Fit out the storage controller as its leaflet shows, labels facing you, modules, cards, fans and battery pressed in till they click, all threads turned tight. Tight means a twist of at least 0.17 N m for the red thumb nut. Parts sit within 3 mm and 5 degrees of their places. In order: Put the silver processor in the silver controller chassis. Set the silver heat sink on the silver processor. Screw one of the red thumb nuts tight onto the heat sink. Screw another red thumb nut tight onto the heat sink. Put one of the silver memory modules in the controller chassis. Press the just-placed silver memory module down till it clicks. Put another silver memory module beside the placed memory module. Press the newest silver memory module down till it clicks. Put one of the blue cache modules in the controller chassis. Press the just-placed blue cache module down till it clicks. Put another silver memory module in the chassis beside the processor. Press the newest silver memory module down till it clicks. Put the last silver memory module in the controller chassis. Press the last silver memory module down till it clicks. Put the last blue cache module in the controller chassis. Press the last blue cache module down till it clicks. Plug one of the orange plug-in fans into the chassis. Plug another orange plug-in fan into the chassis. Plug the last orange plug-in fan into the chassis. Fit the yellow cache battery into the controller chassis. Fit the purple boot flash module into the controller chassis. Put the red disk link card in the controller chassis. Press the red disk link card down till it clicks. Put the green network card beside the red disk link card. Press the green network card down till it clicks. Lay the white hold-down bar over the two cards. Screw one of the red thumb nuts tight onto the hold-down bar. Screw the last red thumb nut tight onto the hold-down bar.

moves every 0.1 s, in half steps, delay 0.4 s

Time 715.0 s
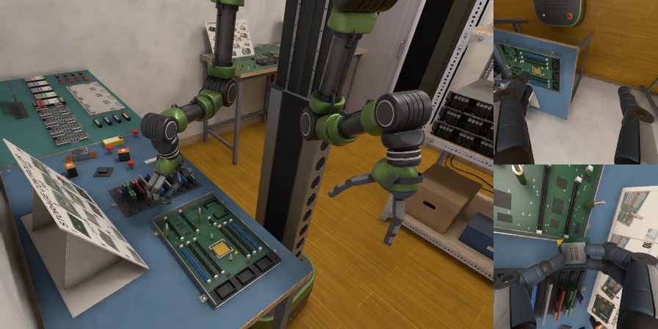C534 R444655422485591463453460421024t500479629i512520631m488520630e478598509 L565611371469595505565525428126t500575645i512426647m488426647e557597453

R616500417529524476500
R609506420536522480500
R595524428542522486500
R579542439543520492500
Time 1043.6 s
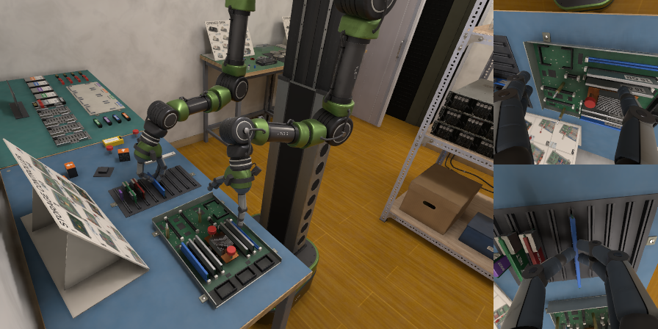C534 R424663462505600504577494563000t500491645i512509646m488509646e488605539 L490650418473596512558525422126t500575645i512426647m488426646e570605465

R620480422497500498500 L589482412
R624490420495500497500 L589482412
R624494420 L589484412
R626496421496500495500 L588484413
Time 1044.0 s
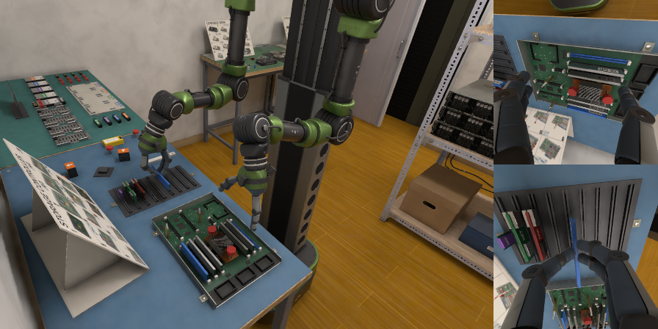C534 R432653457505600502577495564000t500491645i512509646m488509646e489605539 L500643407473596512558526423126t500575645i512426647m488426646e571605466

R626496421496500495500 L586484417
R624496420495500497500 L577484423
R624496420495500497500 L555488447
R624496420495500497500
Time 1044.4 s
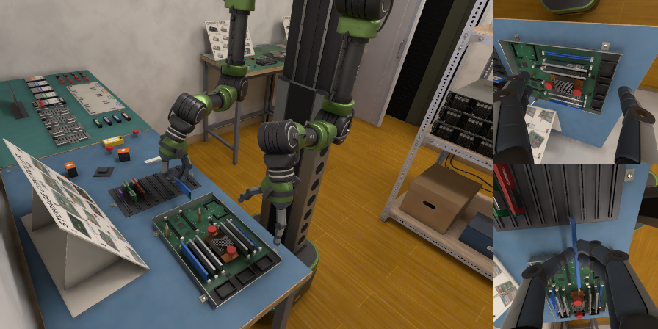C534 R451650444506600500577495564000t500491645i512509646m488509646e489605536 L515640393473595512558526423126t500575645i512426647m488426646e570605466

R624494420495500497500
R624496422495500497500 L504498500
R622506423495500497500
R614520428
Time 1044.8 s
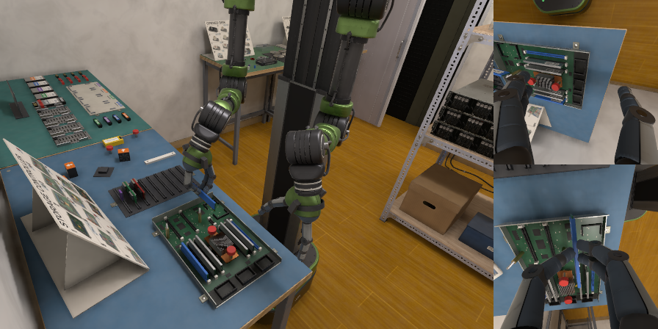C534 R471650431507600499577495564000t500491645i512509646m488509646e490604528 L527638380473596512558526423126t500575645i512426647m488426646e568605462

R585540447497500498500
R552554469497500498500
R524546489
hold
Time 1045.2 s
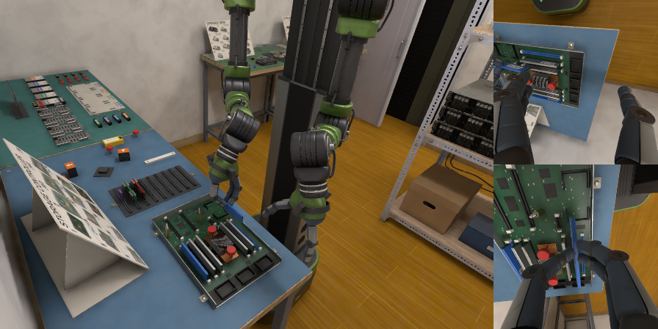C534 R492650418509600496577496564000t500491645i512509646m488509646e494601517 L529638379473596512558526422126t500575645i512426647m488426646e568605461

R502510501
hold
L501500503
hold
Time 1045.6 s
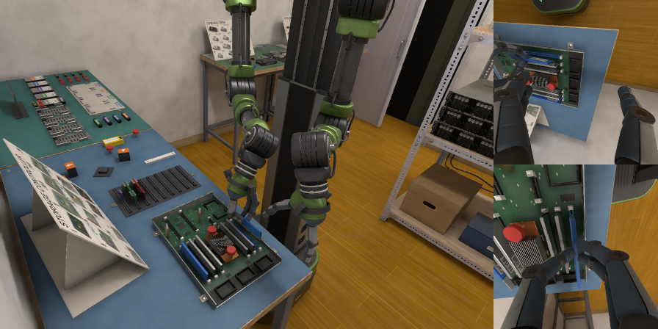C534 R503657411509599495577496564000t500491645i512509646m488509646e497599510 L529638379473596512558526423126t500575645i512426647m488426646e568605461

R501498503
hold
R500496507 L498498503
R499496509
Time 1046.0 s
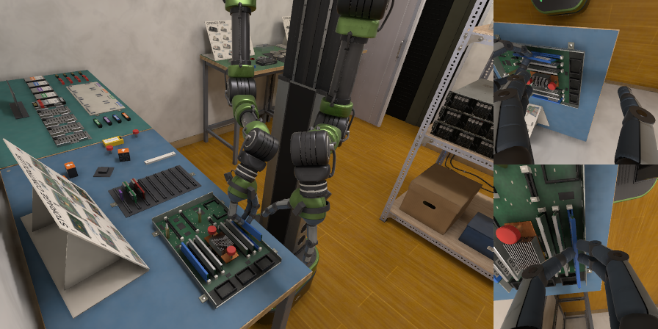C534 R503658411510599495577496564000t500491645i512509646m488509646e497599510 L529638379473596512558526422126t500575645i512426647m488426646e568605461

L498498503
L500498504
Rt500515493i500485493
hold
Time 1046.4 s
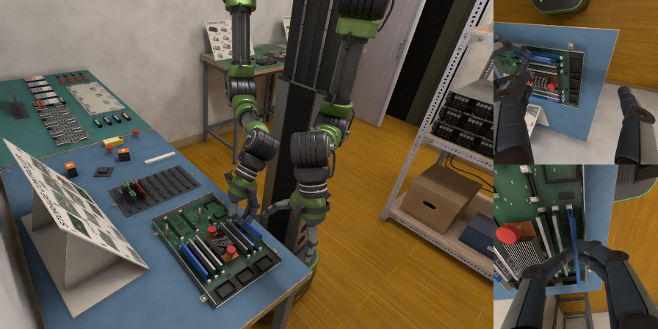C534 R503658411510599494577496564000t500491645i512509646m488509646e497599510 L529638379473596512558526423126t500575645i512426647m488426646e568605461

hold
R496504502502498497500
R492508502503496495500
R492512502
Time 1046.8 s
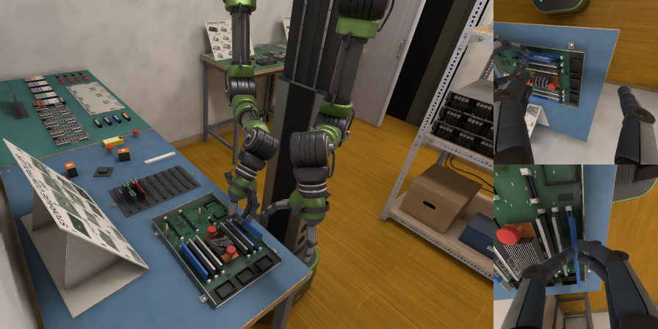C534 R503658411510599494577496564000t500491645i512509646m488509646e497599511 L529638379473596512558526423126t500575645i512426647m488426646e568605461

R494514501
R499516502
R501516503
R501514503
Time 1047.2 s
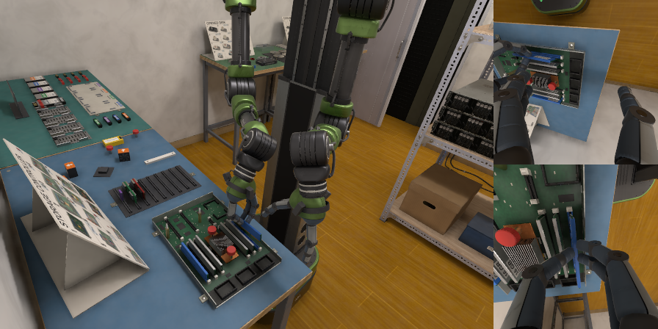C534 R502659411511599496576494565000t500491645i512509646m488508646e497599511 L529638379473596512558526423126t500575645i512426647m488426646e568605462

R501512503
hold
R499508502
hold
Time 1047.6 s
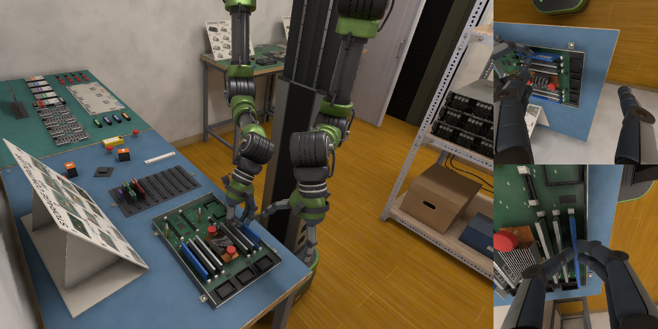C534 R502662411512599496576493565000t500491645i512509646m488508646e496599510 L529638379473596512558526423126t500575645i512426647m488426646e568605462

hold
R501506503
hold
hold
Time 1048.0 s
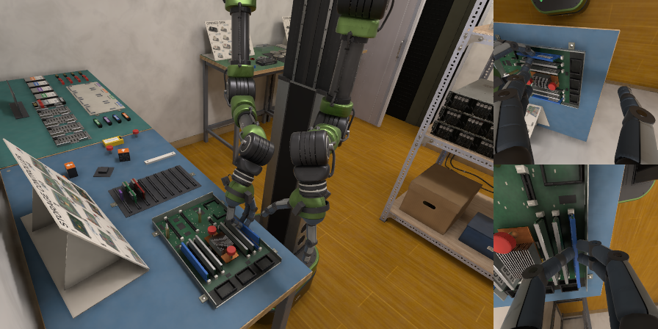C534 R502663411512599496576493565000t500491645i512508646m488508646e496599510 L529638379473596512558526422126t500575645i512426647m488426646e568605462

R501504503t500508497i500493497m500493497
R502502504t500501500i500499500m500499500
R502498504499500502500t500498500i500501500m500501500
R502496504497500505500t500497500i500503500m500503500
R502494504496500507500t500497500i500503500m500504500
R502492504494500506500t500497500i500503500
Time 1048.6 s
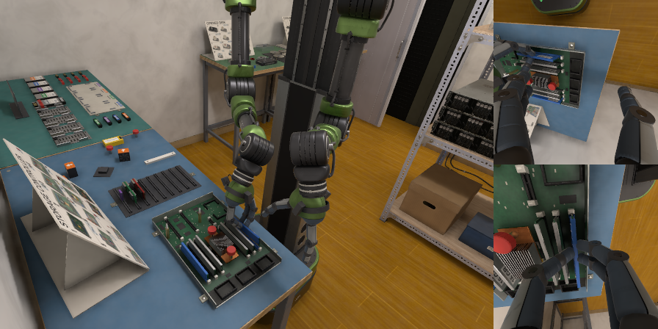C534 R502663411512599496576493565001t500491645i512509646m488509646e496599510 L528638379473596512558526422126t500575645i512426647m488426646e568605461

R502492504495500504500i500501500m500502500
Rt500498500i500501500
Ri500501500m500501500
hold
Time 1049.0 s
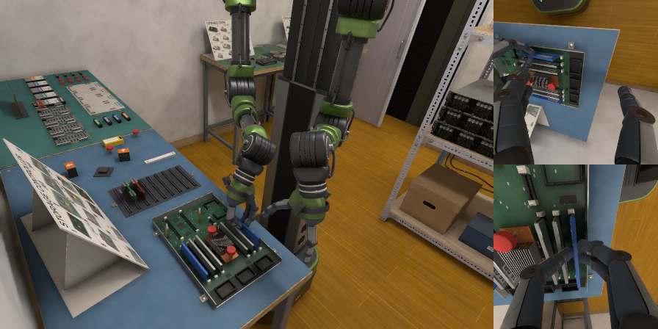C534 R502662411510599495576496565007t500488645i512512646m488512646e497599511 L529638379473596512558526423126t500575645i512426647m488426646e568605461

R499498502
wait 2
R498476503500506500500
R496456507501516498500t500496500i500505500m500504500
R482444517504536498500t500487500i500513500m500513500
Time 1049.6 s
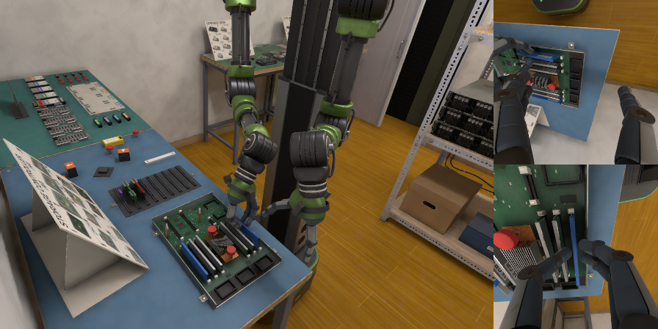C534 R502661411508599493576498565011t500485645i512513646m488514646e497599512 L529638379473596512558526423126t500575645i512426647m488426646e568605461

R465446530505558496500t500483500i500517500m500517500
R443460542503580495500
R424472549499596494500 L495500508
R413484552495606492500 L473510535
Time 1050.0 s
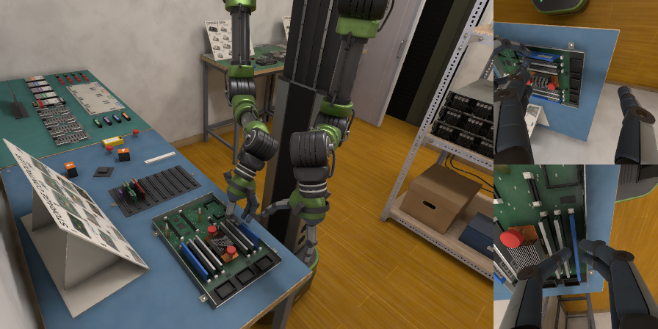C534 R502658412508599493579498561015t500484645i512515646m488515646e497599512 L529638379473596512558526423126t500575645i512426647m488426646e568605461

R406490552489612491500 L448520567
R402492554486614489500 L429530595
R399494559484614488500 L419534610
R397494563482614484500 L415536617
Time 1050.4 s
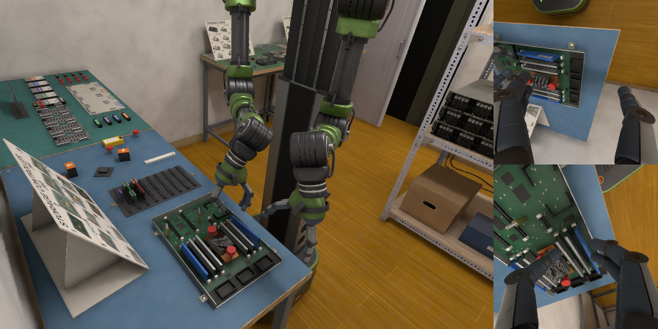C534 R492651418508599490597494522045t500468646i512530646m488530647e496600512 L528638380473596512558526423126t500575645i512426647m488426646e568605462

R396496567480614483500 L413536615
R396496567476612482500 L413536615
R397496570471610482500 L414536614
R396496574467608481500 L417534609
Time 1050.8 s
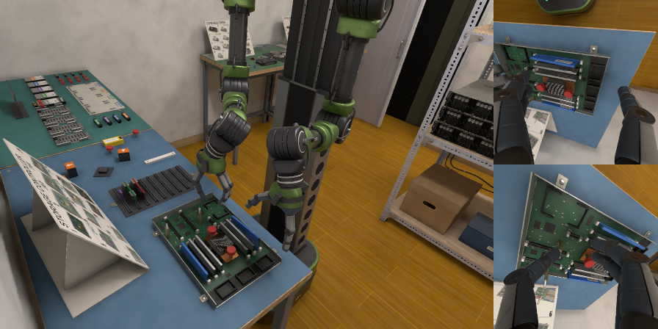C534 R476650425505597478591486461046t500468646i512531646m488531647e492601516 L517643394474596511558525423126t500575645i512426647m488426646e571605467

R396496579465608480500 L427532598
R398496587467610477500 L449522570
R402496592469610474500
R405496598471610470500
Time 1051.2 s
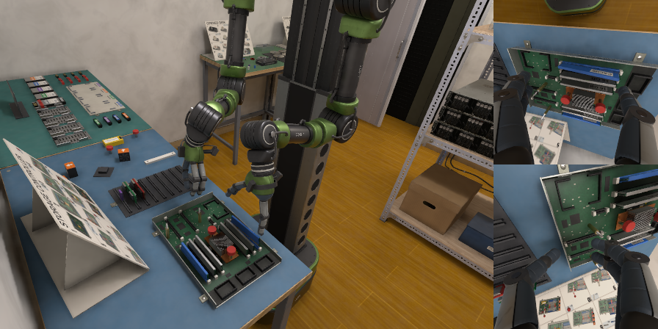C534 R459650435497593463549469419046t500468646i512531646m488531647e488603524 L502649412474596511558525422126t500575645i512426647m488426646e575605469

R407494600474608470500
R408494601478608467500
R410494602479608466500
R413494601479610466500
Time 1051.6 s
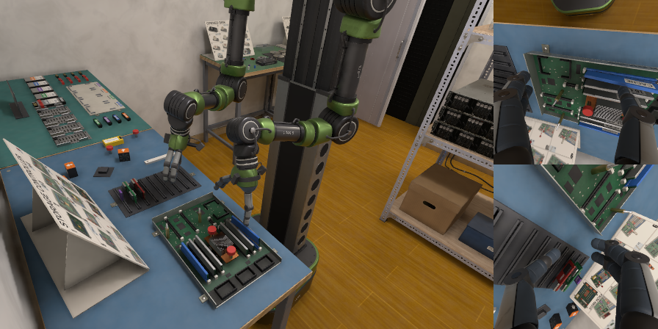C534 R442649448483586452490451414046t500468646i512531646m488531647e488604535 L494653422474596511558525422126t500575645i512426647m488426646e575605468

R415494598480610464500
R415494593484610462500
R415494590488608459500
R415494586492608457500
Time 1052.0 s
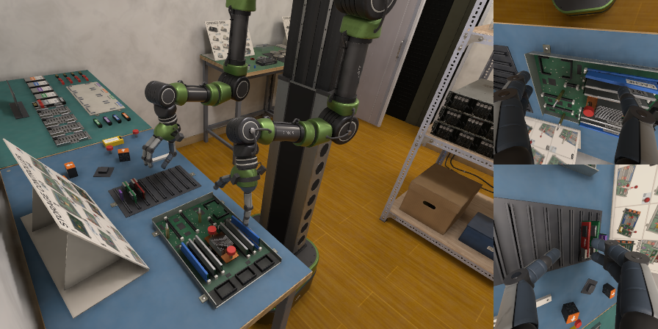C534 R427648464471585456436448444046t500468646i512531646m488531647e490605541 L494653422473596512558525422126t500575645i512426647m488426646e575605468

R414494583494606456500
R415492579500606455500
R417494575504606453500
R416496573508604450500
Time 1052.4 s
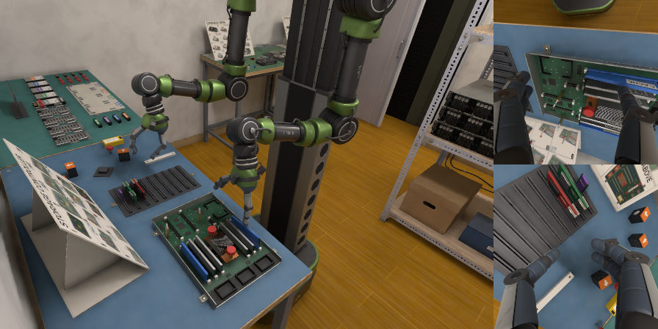C534 R412648479466588468407464498046t500468646i512531646m488531647e488605541 L494653422473596512558525422126t500575645i512426647m488426646e575605468

R420502568509602451500
R427512560509594459500
R441524548510582466500 L502498501
R463540533508562476500
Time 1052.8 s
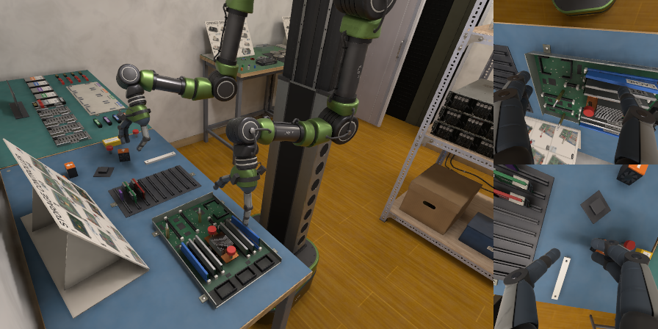C534 R398647492476596485416487552046t500468646i512531646m488531647e479604538 L494653422473596512558525422126t500575645i512426647m488426646e575605468

R478548519505542484500
R492538509504524493500
hold
hold
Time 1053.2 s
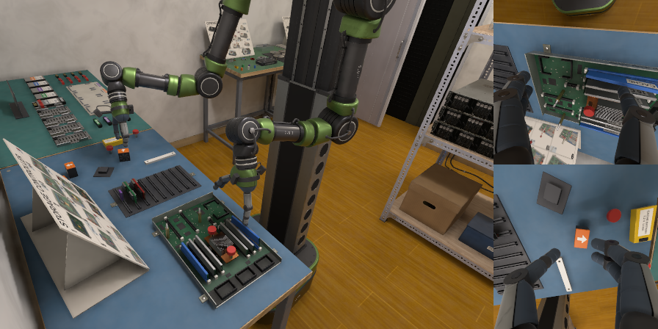C534 R387650501496600498450500587046t500468646i512531646m488531647e465601537 L494653422473596512558525422126t500575645i512426647m488426646e575605468

hold
hold
hold
hold
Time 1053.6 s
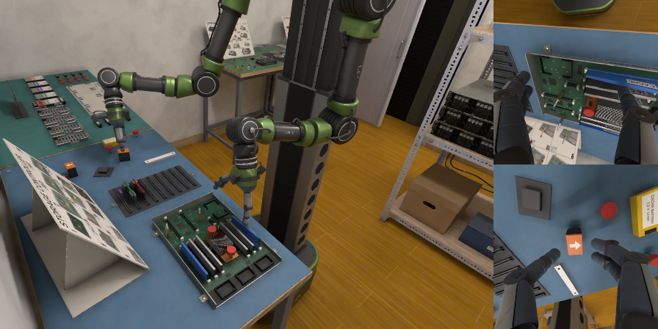C534 R385655503501600501463500593046t500468646i512531646m488531647e462600537 L494652422473596512558525422126t500575645i512426647m488426646e575605468

hold
R504500498 L503500499
L504500498
hold
R503498499
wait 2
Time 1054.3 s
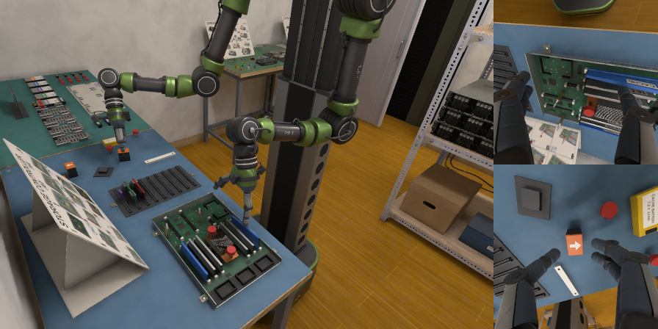C534 R385656503500600501463499593046t500468646i512531646m488531647e463600537 L494652422473596512558525422126t500575645i512426647m488426646e575605468

R503508499497502501500 L503506502
R503520499 L505512503
R503536502 L505516503
R503546502t500504500i500496500m500496500 L503516502
R502538501t500505500i500495500m500495500 L502516501
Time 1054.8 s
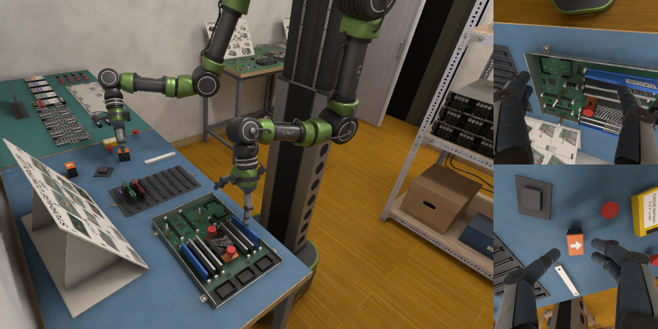C534 R385656502500600501463499593046t500468646i512531646m488531647e463600537 L494653422473596512558525422126t500575645i512426647m488426646e575605468

R502524501t500505500 L502520501
R501512498t500505500i500495500m500495500 L502528501502500501500
Rt500505500i500496500m500495500 L504532500
R502504497t500505500i500496500m500495500 L504534500t500499501
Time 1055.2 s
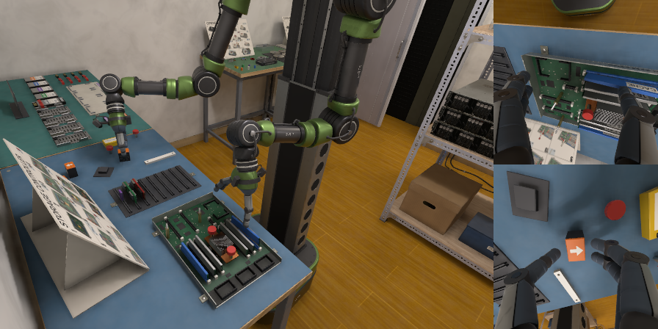C534 R385662503500600500464500593044t500469646i512530646m488530647e463600537 L494655422474596511558525422126t500575645i512426647m488426646e576605468

Rt500505500i500496500m500495500 L504532500
R503502499t500505500i500496500m500495500
Rt500505500i500496500m500495500 L504528500t500497502
Rt500500499i500495500m500501500
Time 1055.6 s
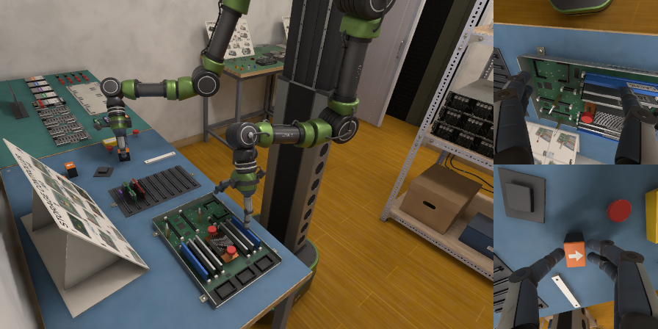C534 R385664503500600500464501593032t500475646i512524646m488524646e463600537 L494657422475596509559523422126t500577644i512426647m488426646e576605468

Rt500508497i500495498m500495498 L506526499t500496502
Rt500521491i500485495m500484494 Lt500496502
Rt500533483i500476490m500474489 Lt500496502
Rt500534481i500473488m500472488 Lt500495502
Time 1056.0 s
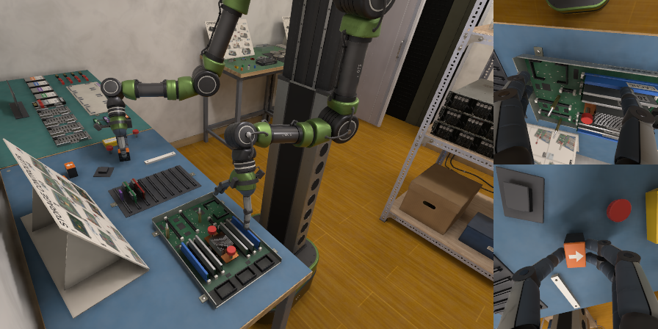C534 R385665503500600499464501593025t500479646i512521647m488520647e463600537 L494658423476597506559520422126t500577645i512426647m488426646e576604468

hold
R502498494m500471487
R500498493t500531483
Lt500495502
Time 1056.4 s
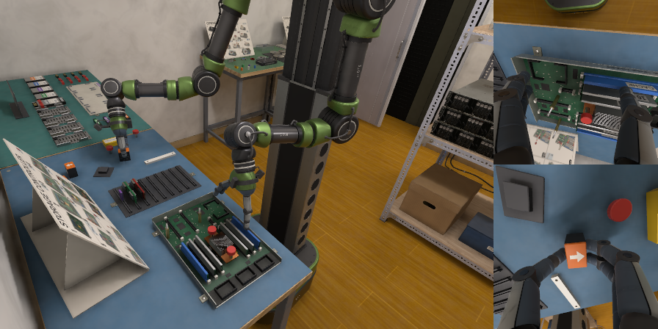C534 R385665503500600499464501593022t500481644i512520646m488520646e463600537 L494658422477597505559519422126t500577645i512426647m488426646e576605468

hold
Lt500495502
hold
Lt500494502
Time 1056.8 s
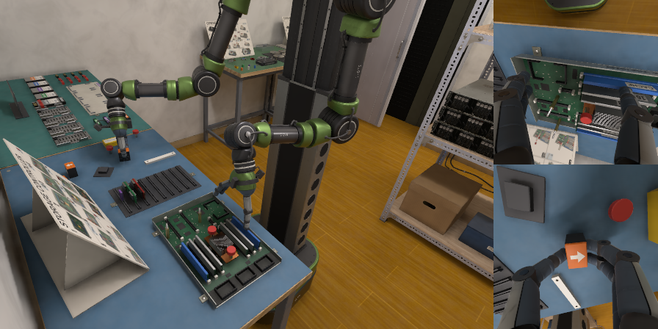C534 R385665503500600499464501593022t500482644i512520646m488520646e463600537 L494658422477597505560519422126t500576645i512426647m488426646e576605468

L504518498
L502506497
L500500496
L500498496
L501498498
hold
L501498503
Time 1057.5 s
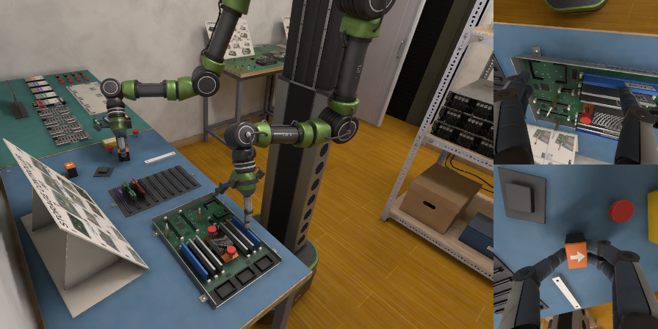C534 R385665502500600499464501593022t500482644i512520646m488520646e463600537 L495658422477597506559519422126t500575645i512426647m488426646e576605468

L501494503t500496502
L502482501
Rt500531484i500472487 L502464501t500498501
L502460501t500502499
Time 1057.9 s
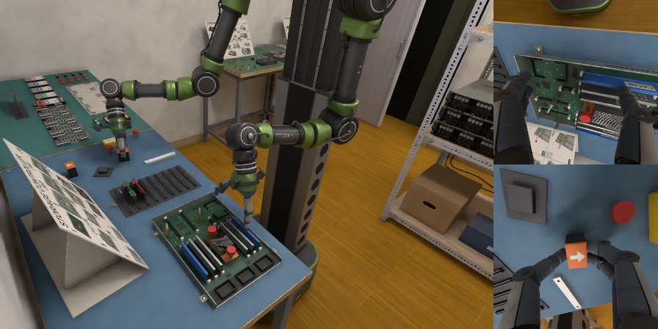C534 R385665502500600500464500593022t500482644i512520646m488520646e462600537 L494657421475596509559523422126t500574646i512426647m488426646e576605468

L502470501t500504498
hold
hold
hold
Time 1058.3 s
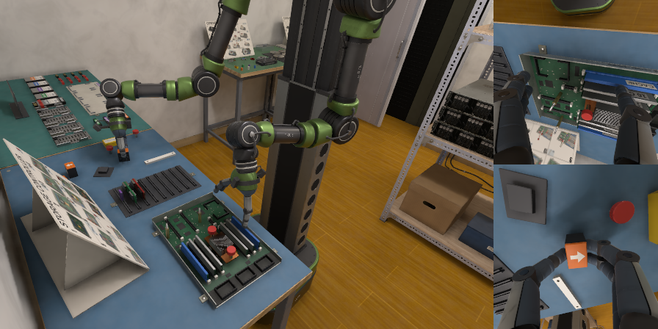C534 R385665502500600500464500593022t500482644i512520646m488520646e463600537 L494655422474596511558525423126t500571647i512426647m488426646e576605468

hold
R502484501 L529470492500498500500
R502466501 L557442484499496502500
R503446502 L591430472
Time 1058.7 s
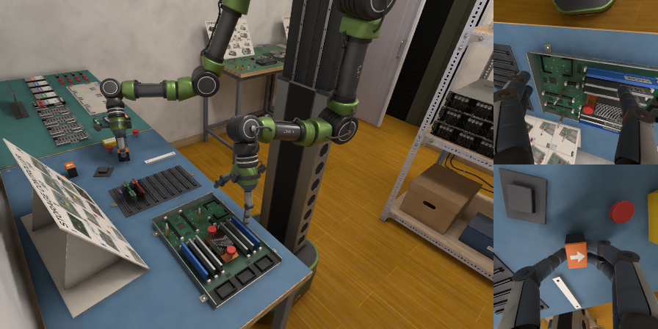C534 R385665502500600500464500593022t500482644i512520646m488520646e463600537 L494651422473596512558526423126t500575645i512426647m488426646e575605468

R504430500 L615436468499496502500
R504420500 L628444462499496502500
R502418501 L633450461497494501500
R502440501 L634452459497494501500
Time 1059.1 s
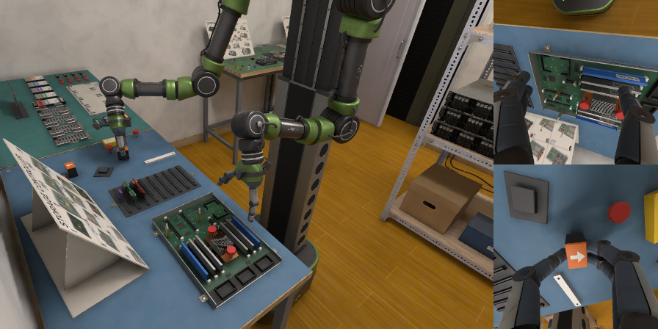C534 R385662502500600500464500593022t500482644i512520646m488520646e463600537 L499646420473596511559526423126t500575645i512426647m488426646e577604469

L634454459497494501500
R502486501 L634454459
L634454459497496501500
L636454460497496501500
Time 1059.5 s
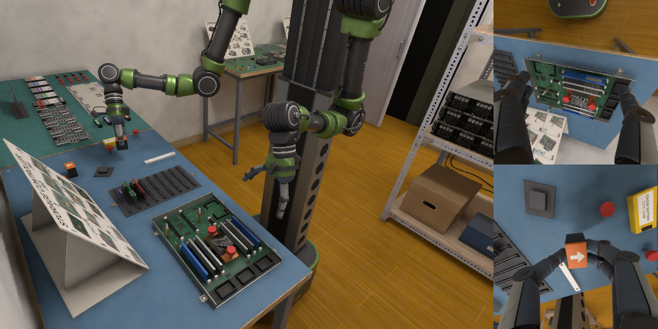C534 R385650502500600500464500593022t500482644i512520646m488520646e463600537 L519636414471595510560526425126t500575645i512426647m488426646e584603478

L636454460497494501500
L637454459497494501500
L635456458497494501500
L632458460
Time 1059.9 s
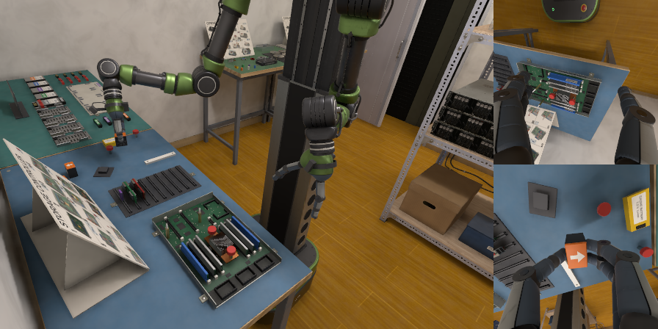C534 R385647502500600500464500593022t500482644i512520646m488520646e463600537 L540629408470595508562526426126t500575645i512426647m488426646e582601488

L621460462498496499500
Rt500530485i500471486 L587472474
L551484487498498499500
hold
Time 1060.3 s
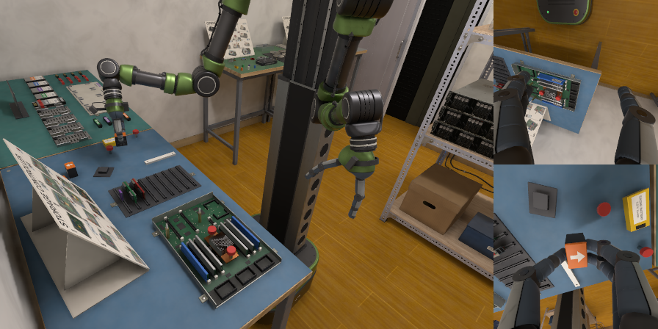C534 R385647502500600500464500593022t500482644i512520646m488520646e463600537 L561622402468595507564526428126t500575645i512426647m488426646e572602489

hold
hold
hold
hold
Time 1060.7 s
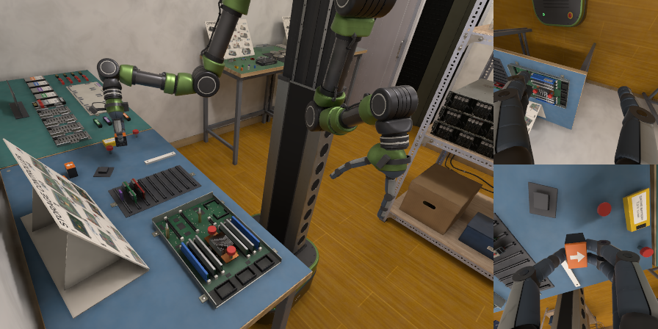C534 R385647502500600500464500593022t500482644i512520646m488520646e463600537 L574617398468595505565526428126t500575645i512426647m488426646e567603481

hold
R502498504
hold
hold
hold
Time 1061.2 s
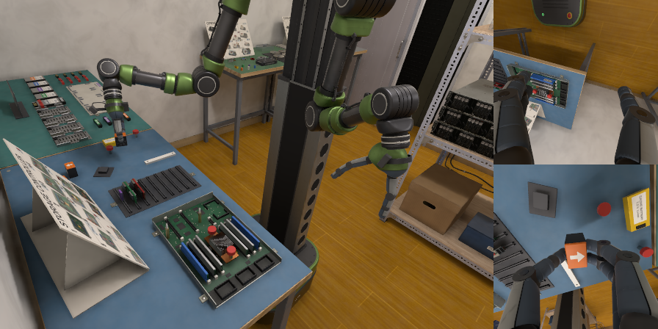C534 R385647502500600500464500593022t500482644i512520646m488520646e463600537 L575617398469595505565525428126t500575645i512426647m488426646e567603480

hold
B504501505
B514506518
B527512536
B538517551
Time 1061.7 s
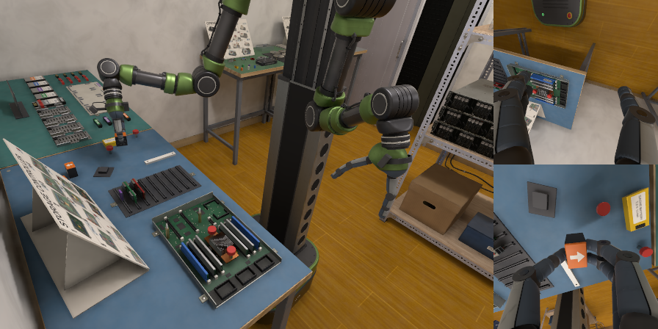C534 R385647503500600500464500593022t500482644i512520646m488520646e463600537 L575617398469595505565525428126t500575645i512426647m488426646e567603480

B543519558
B542519556
B535516547
B523510531
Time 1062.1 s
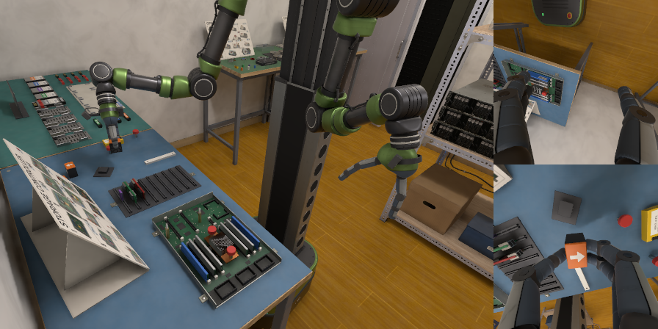C534 R384647484500600499457501590022t500482644i512520646m488520646e459600527 L581616395468595502570525433126t500575645i512426647m488426646e566603476

B509504513
hold
hold
hold
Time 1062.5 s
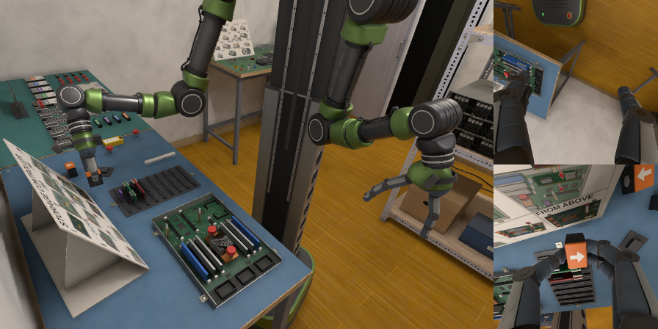C534 R385648439500600501444500583022t500482644i512520646m488520646e453600494 L593618380468595499580526445126t500575645i512426647m488426646e567604462

hold
hold
hold
hold
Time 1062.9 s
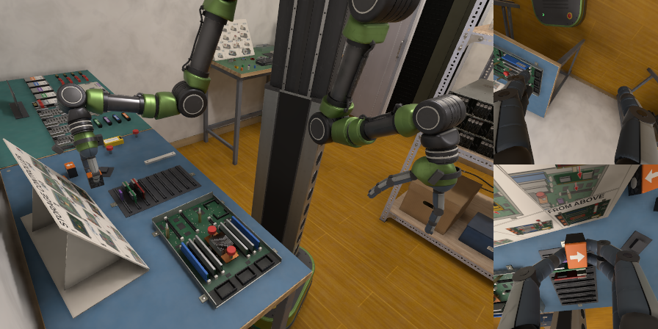C534 R386647440500600499443501582022t500482644i512520646m488520646e453600490 L595617383468595497580525446126t500575645i512426647m488426646e567603460

hold
Rt500530486m500471486
hold
hold
